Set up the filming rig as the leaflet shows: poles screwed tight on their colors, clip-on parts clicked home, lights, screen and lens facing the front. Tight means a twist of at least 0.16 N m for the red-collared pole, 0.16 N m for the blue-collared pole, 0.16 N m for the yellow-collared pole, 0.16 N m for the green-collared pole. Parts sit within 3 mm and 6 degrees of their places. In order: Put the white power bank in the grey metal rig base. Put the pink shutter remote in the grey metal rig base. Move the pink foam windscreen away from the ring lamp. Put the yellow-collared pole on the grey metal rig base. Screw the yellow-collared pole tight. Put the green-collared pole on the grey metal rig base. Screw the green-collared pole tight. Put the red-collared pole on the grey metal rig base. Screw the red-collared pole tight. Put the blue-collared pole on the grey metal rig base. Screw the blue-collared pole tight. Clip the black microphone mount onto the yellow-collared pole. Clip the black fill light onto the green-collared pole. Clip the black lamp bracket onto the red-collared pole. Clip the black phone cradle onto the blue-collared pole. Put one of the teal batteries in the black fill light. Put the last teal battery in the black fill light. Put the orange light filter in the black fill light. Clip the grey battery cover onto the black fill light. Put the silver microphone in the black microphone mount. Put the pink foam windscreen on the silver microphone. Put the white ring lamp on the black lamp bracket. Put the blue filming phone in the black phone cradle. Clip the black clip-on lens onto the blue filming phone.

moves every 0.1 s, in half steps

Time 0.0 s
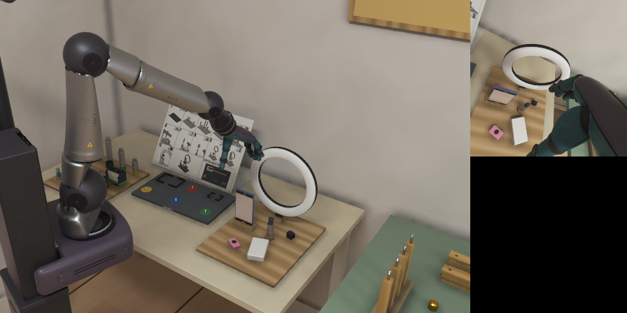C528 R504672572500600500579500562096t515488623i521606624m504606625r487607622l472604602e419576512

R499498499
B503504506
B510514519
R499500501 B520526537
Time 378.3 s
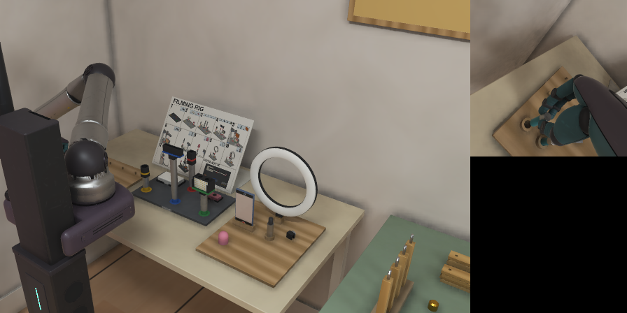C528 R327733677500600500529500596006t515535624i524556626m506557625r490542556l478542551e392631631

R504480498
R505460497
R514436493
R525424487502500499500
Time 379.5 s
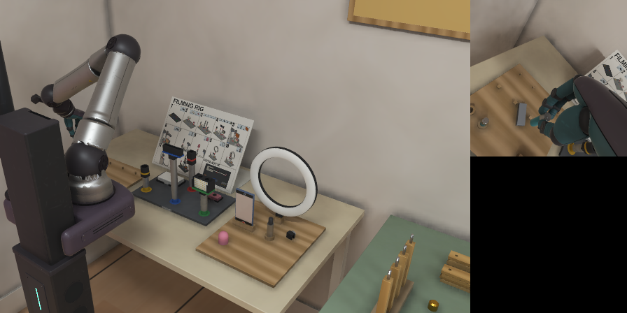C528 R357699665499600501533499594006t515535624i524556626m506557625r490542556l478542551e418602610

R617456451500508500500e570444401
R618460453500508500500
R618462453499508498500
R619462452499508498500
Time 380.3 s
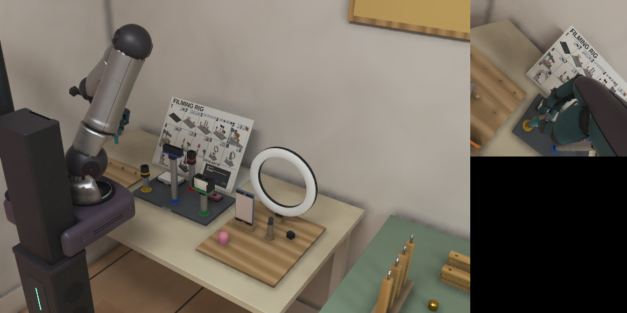C528 R398687649500600502542498591006t515535624i524556626m506557625r490542556l478542551e434585568

R616466454500508500500
R614466455502510499500
R616466454502510499500
R619468452502510499500
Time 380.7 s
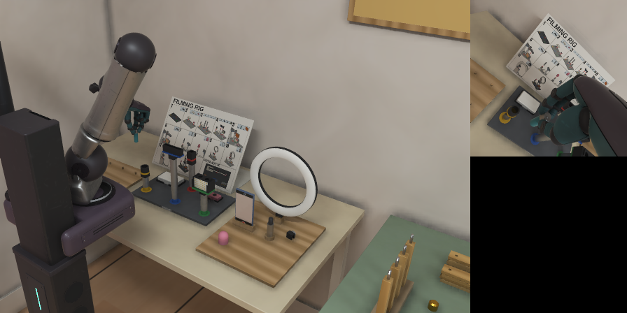C528 R417681642500600503547497588006t515535624i524556626m506557625r490542556l478542551e439585548

R621470451500508500500
R623472450500508500500
R621476451500508500500e544556397
R623482450502508499500t501511497r500501500e527554403
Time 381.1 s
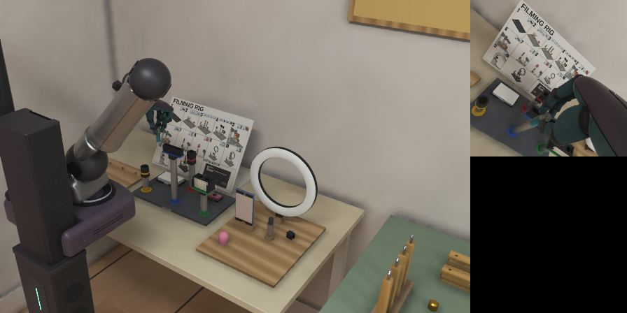C528 R438676634500600503551497586006t515535624i524556626m506557625r490542556l478542551e450595529

R621490451502508499500
R621498451502508499500
R621510451499508498500
R620524454499506498500
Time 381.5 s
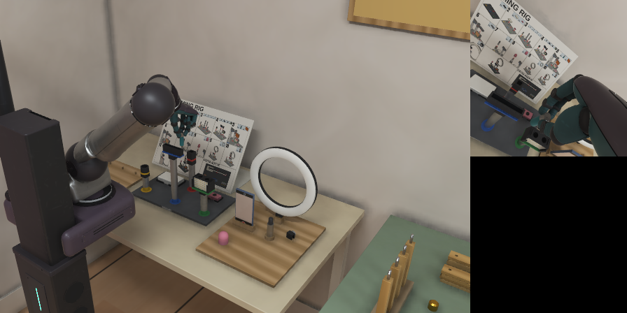C528 R457676626500600504554497584006t515535624i524556626m506556625r490543556l478542551e453604514

R609544458499506498500
R595562462
R572574470500504500500
R553578477
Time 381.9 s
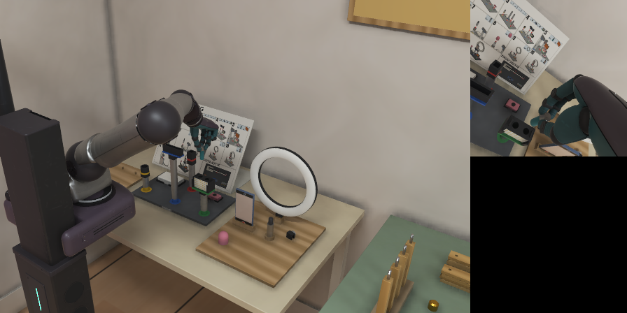C528 R476687619500600504557497582006t515535624i524556626m506556625r490543556l478542551e457613507

R531576486
R519568493
R507556496
R503544496
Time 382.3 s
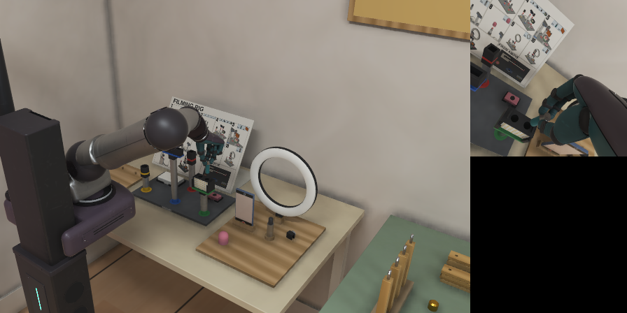C528 R479699618500600504557497582006t515535624i524556626m506556625r490543556l478542551e461617508

R499528498
hold
hold
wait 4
R498500501
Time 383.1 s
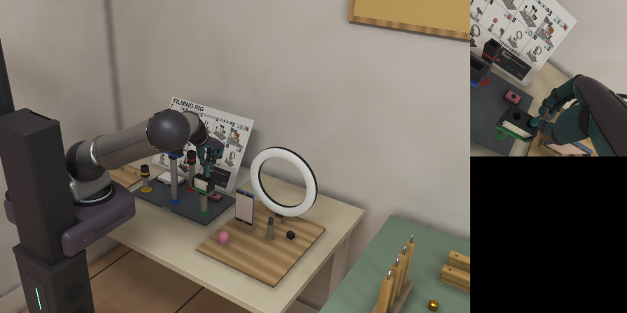C528 R479701618500600504557497582006t515535624i524556626m506556625r490543556l478542551e463619509

hold
hold
hold
R497502499
R496504500
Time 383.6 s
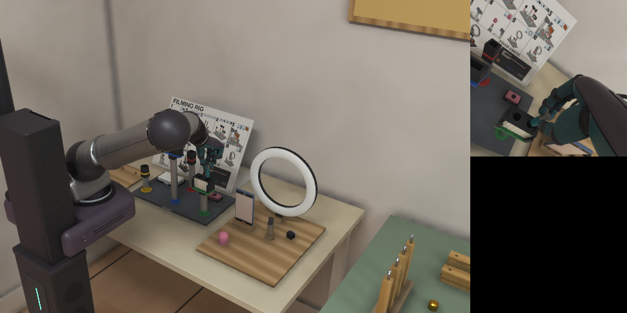C528 R479702618500600504557497582006t515535624i524556626m506556625r490543556l478542551e463619509

R496506500
R496506500
R497506499
hold
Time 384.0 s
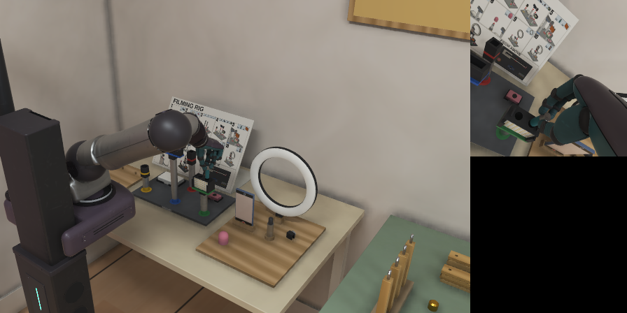C528 R479703618500600504557497582006t515535624i524556626m506556625r490543556l478542551e463619509

R497500499
hold
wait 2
R499502498
R499504498
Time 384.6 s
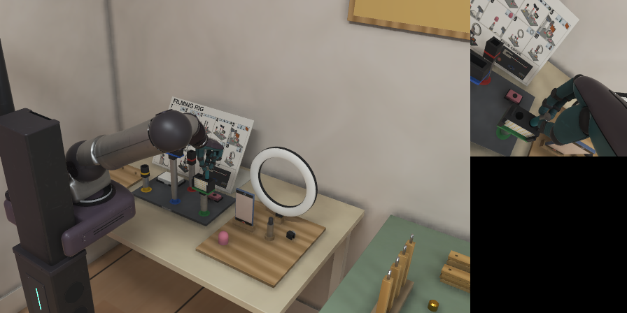C528 R479703618500600504557497582006t515535624i524556626m506556625r490543556l478542551e463619509

R499506498
R500506500
R499508498
R499510498
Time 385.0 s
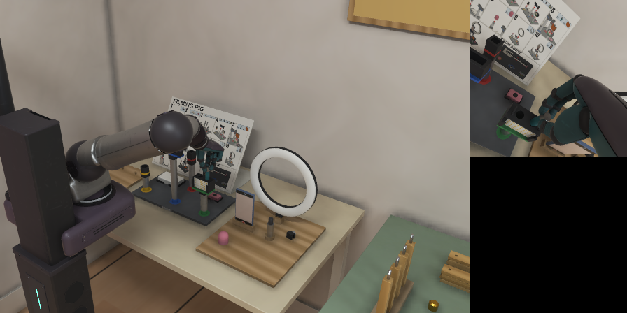C528 R479705618500600504557497582006t515535624i524556626m506556625r490543556l478542551e464620509

R497508499
hold
hold
hold
R499506498t500509497i499494498m500495498
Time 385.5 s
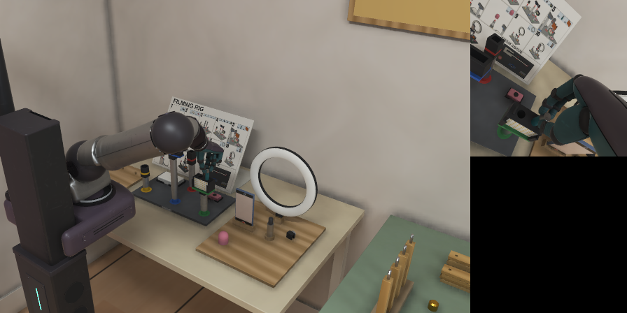C528 R479706618500600504557497582006t515535624i524556626m506556625r490543556l478542551e464621510

R499514498t500508498i499495498
R497522499t500507498m500496498
R497524499i499496498
R498524501t501507498i499497499
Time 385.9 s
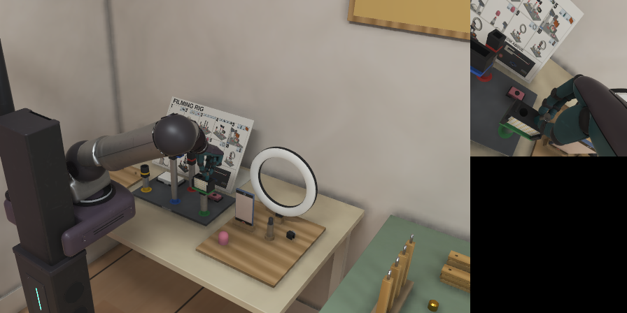C528 R479709617500600504557497582006t515534624i524555625m507556625r490543556l478542551e466623510

R498522501m499497499
hold
R499506498t501506498
Rm500497499l501499501
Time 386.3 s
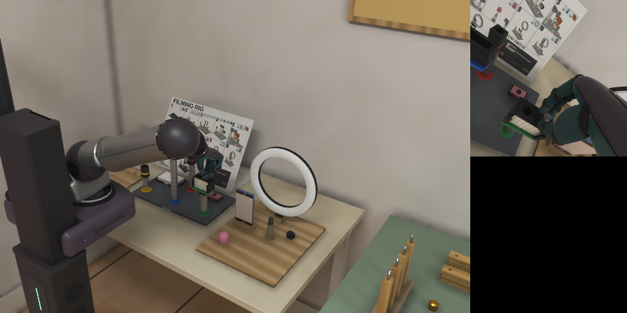C528 R479712618500600504557497582007t515535624i524556626m506557625r490543556l478542551e467625511

R499500498t500505499i500497499r500500501
Rt500503499m500498499r500499502
Rl500499502
Rt500502500i499499500m500499500l500500501
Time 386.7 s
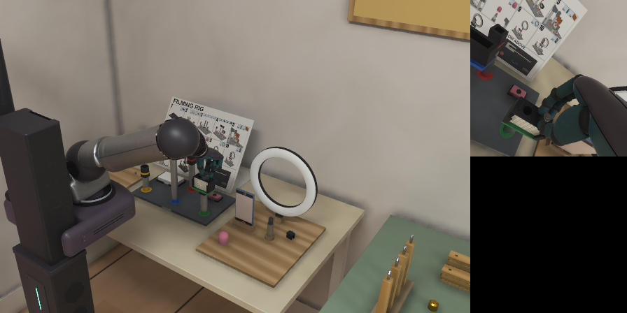C528 R479712618500600504557497582007t515534624i524556625m506557625r490542558l479541552e467625511

Rt500501500i499500500m500500501r500501499l500500499
Rt500498500i500503500m500502500
Rt500496500i500505500m500505500
Rt500491500i501512500m500512500r500499502l500500502
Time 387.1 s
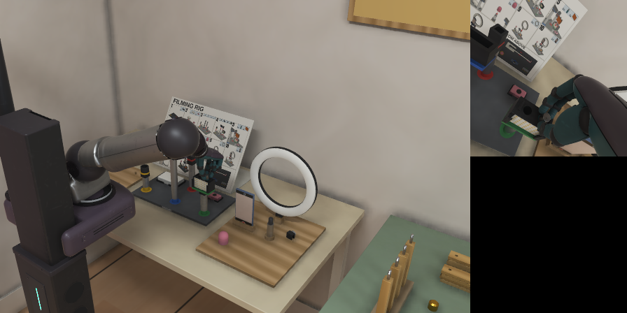C528 R479712618500600504557497582012t515532624i524559626m506558625r490543557l478541552e467625511

Rt500493500i500510500m500512500r500500503l500500503
Rt500496500i500506500m500506500r500498505l500499503
Rr500500504l501498503
Rr499500503l501498503
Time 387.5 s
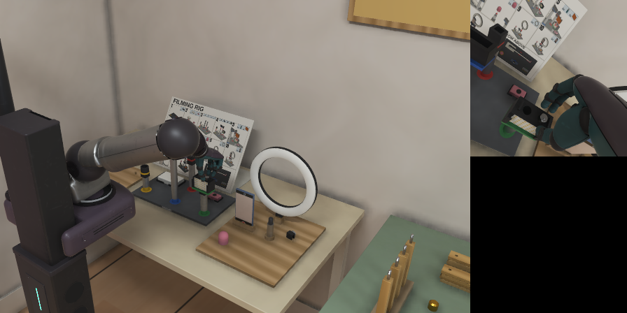C528 R479712618500600504557497582028t515525625i524568626m506569626r490541562l478540555e467625511

Rt500501500r500500502l501499503
R499496498r500500502
R499492498l500500502
R499484498r500500502
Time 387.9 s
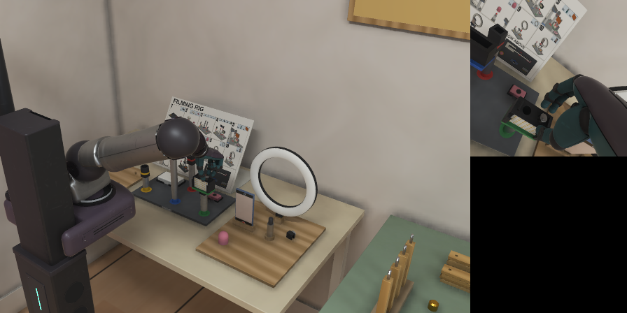C528 R479712617500600504557497582027t515526625i524568626m506568626r490541564l479539558e467624511

R498478501r500499501
R498474501r500499501
R498474501e490488494
R497478499e490490494
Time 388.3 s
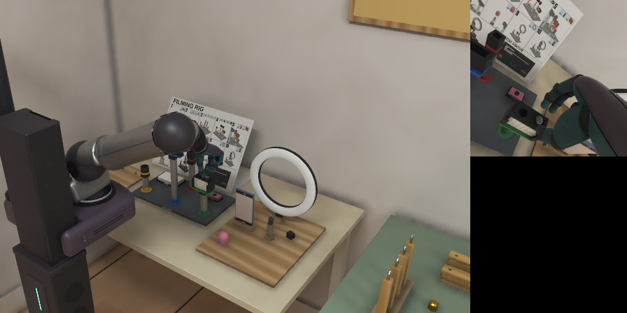C528 R479708618500600504557497582027t515526625i524568626m506568626r490541566l479539559e465621510

R497482499
R499488498
hold
hold
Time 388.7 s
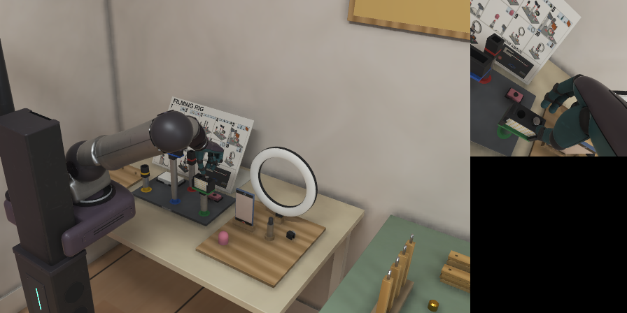C528 R479705617500600504557497582027t515526625i524568626m506568626r490541566l479539559e464620510

hold
R496480500t500497500i500503500m500502500
R494460501
R484436504
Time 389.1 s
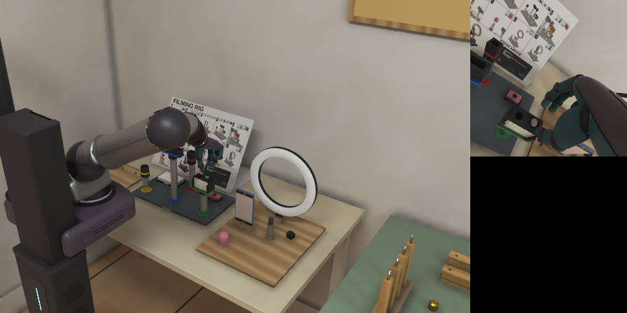C528 R479701618500600504557497582032t515524625i524571626m506570626r490541566l479539559e462618510

R473422509e468462494
R448416518500498500500
R424420528500496500500
R399436536500494500500
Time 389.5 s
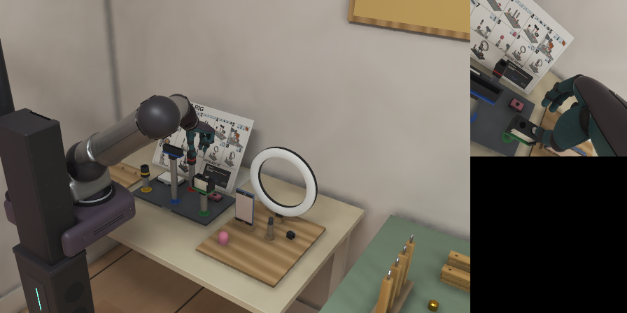C528 R470688621501600504556497583033t515523625i524571626m506570626r490541566l479539559e457611510

R384458542500494500500
R376480544500494500500
R374494544500492500500
R374506544498492501500
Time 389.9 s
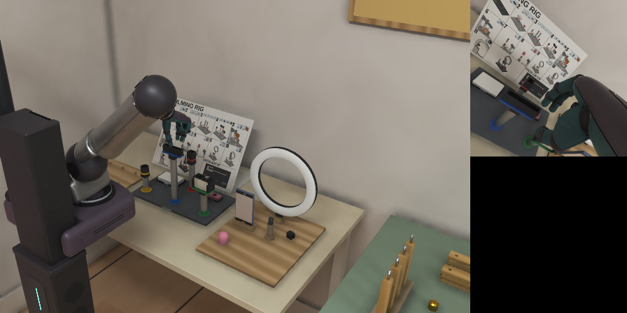C528 R449684629501600504553496585033t515523625i524571626m506570626r490541566l479539559e454602520

R374514544498492501500
R374522544498492501500
R374526544500490500500
R376530544500490500500
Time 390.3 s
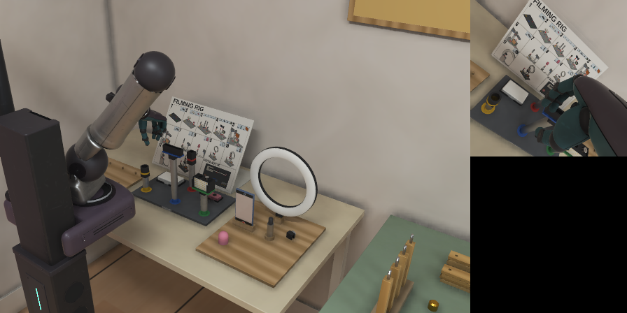C528 R427688637501600503548497588033t515523625i524571626m506570626r490541566l479539559e451594539

R378532543500490500500
R378534543500490500500
R378534543500490500500
R376532544498490501500e473512644
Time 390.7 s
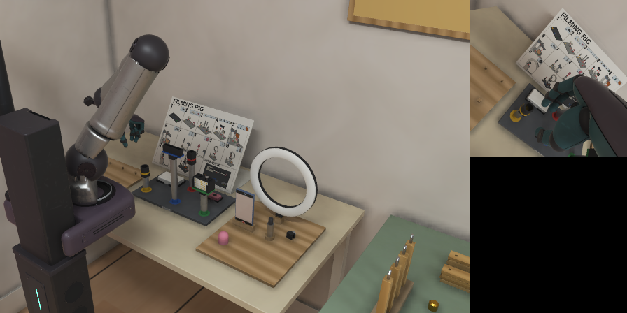C528 R409693644501600502544498590033t515523625i524571626m506570626r490541566l479539559e445590562

R376532544498490501500e474526646
R376534544500490500500e467536645
R377534541500490500500e457544639
R376534539500490500500
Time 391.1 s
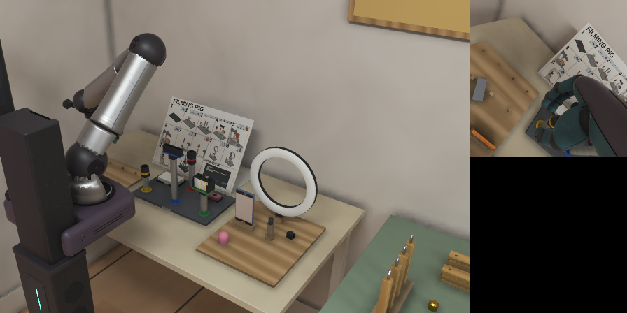C528 R385700653500600501538499592033t515523625i524571626m506570626r490541566l479539559e440595587

R377534541500492500500
R379538540500492500500
R379540540500492500500
R381546539500492500500e421566599
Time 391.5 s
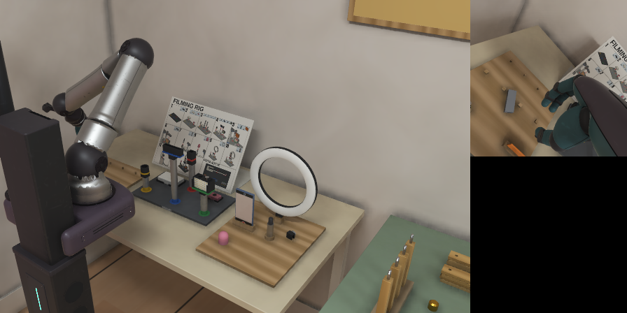C528 R364707661500600501534499594033t515523625i524571626m506570626r490541566l479539559e428604608

R385552539500494500500e419572591
R393560537500494500500e418576581
R402566532e417574570
R417570527501496502500e424572557
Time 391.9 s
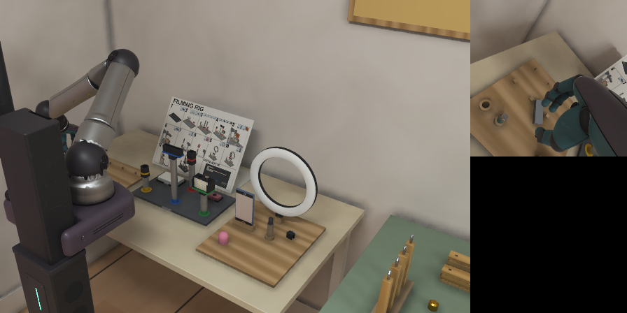C528 R346717668501600500531500595033t515523625i524571626m506570626r490541566l479539559e414617623

R434572520e436566546
R455570514503496501500e451560536
R471564508
R483552502
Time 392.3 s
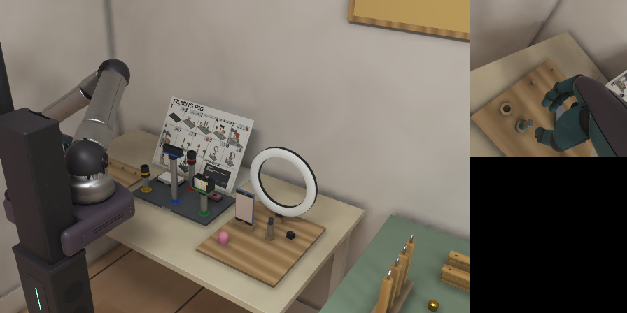C528 R338730671500600500529499596033t515523625i524571626m506570626r490541566l479539559e405627630

R491540500500500500500
R497524499
hold
hold
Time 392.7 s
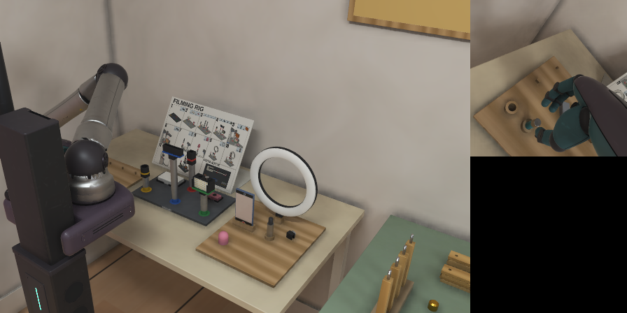C528 R337734671501600500529500596033t515523625i524571626m506570626r490541566l479539559e402631631

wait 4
R502496495
hold
hold
hold
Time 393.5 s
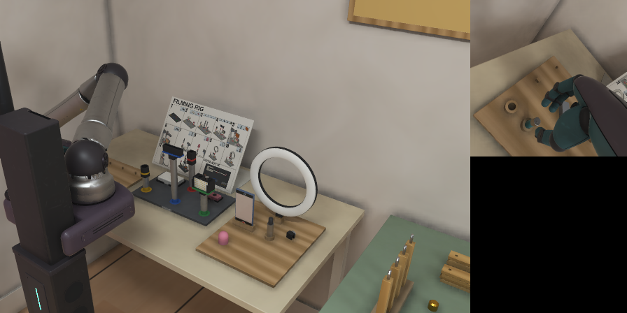C528 R337734670500600500529500596033t515523625i524571626m506570626r490541566l479539559e403631631

hold
R502510499
R502522499
R501532497
R501536497
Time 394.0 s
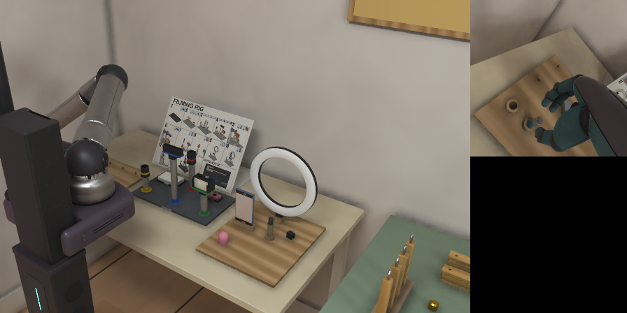C528 R337737671500600500529500596033t515523625i524571626m506570626r490541566l479539559e402633632

R501532497
R501526497
R499514498
hold
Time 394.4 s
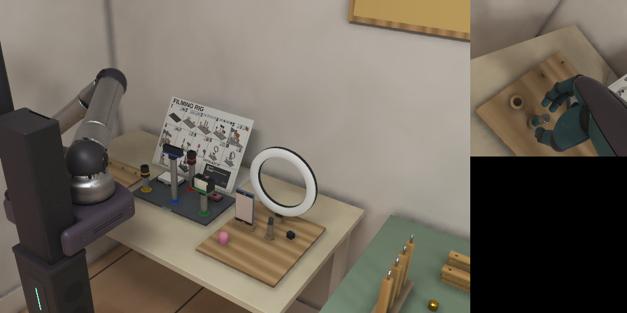C528 R337742670501600500529500596033t515523625i524571626m506570626r490541566l479539559e401636633

hold
Rt500506500i500494500m500494500
hold
Rt500506500i500494500m500494500
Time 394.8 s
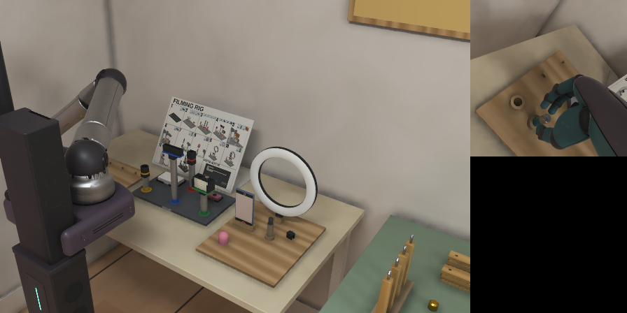C528 R337742671500600500529500596022t515528625i524566626m506565626r490541566l479539559e401636633

Rt500505500i500494500m500494500
Rt500505500i500494500m500494500
Rt500505500i500493500m500494500
Rt500505500i500493500m500494500
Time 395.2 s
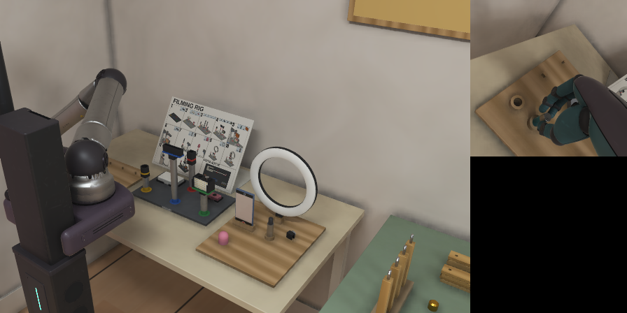C528 R337742671500600500529500596010t515533625i524558626m506558626r490541566l479539559e401636633

Rt500505500i500493500m500494500
Rt500500499i499493499m500499499
Rt500507498i499497499m500497498
R501500497t501513496i499497498m500495497r500500497l500501498
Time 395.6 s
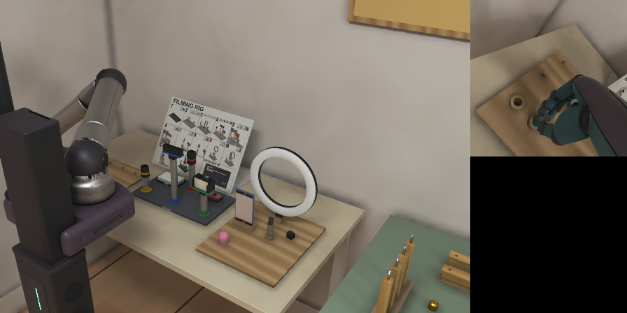C528 R337742671500600500529500596007t515533625i524554626m506557626r490541566l479539559e401636633

Ri499498498l501500497
R501498497t501511497r500500497l501501497
R501492497t501510497i499496498r500500497l501501498
R501486497r500500497l501501498
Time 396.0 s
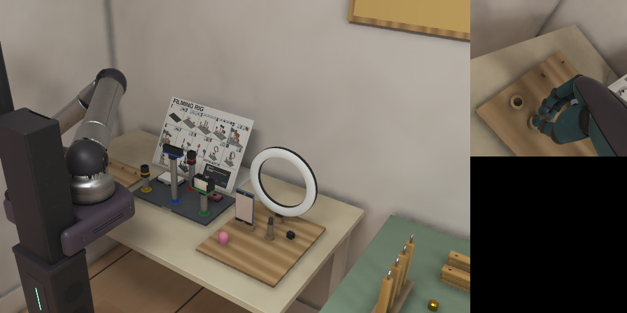C528 R337742671500600500529500596006t515535625i524555625m506557626r490541561l479540556e401636633

R501478497r500500497l500500498
R501472497
R499466498r500501497l500500498
R499464498
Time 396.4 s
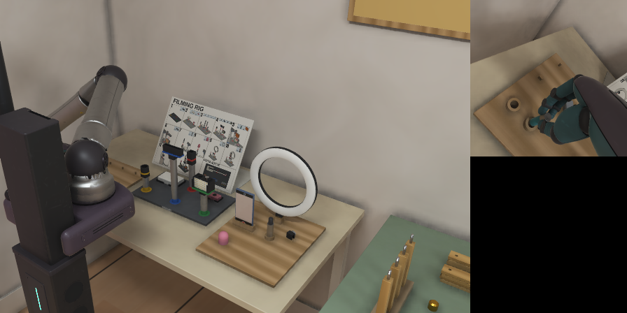C528 R337738671500600500529499596006t515535625i524555625m506557626r490541559l479540553e402633632

R499466498
R501472497r499501498l500501499
R501482497
hold
